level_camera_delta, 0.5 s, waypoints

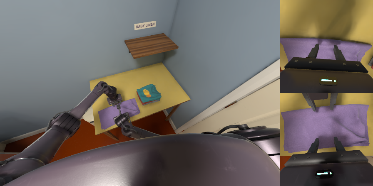R -151 754 269, -20 87 45, 91 0 41, 51. L -204 755 380, -2 100 4, 92 0 39, 51. Base. Camera 796, 0 83 55, 100 0 0

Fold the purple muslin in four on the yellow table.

R499513501 L502517501500498500500
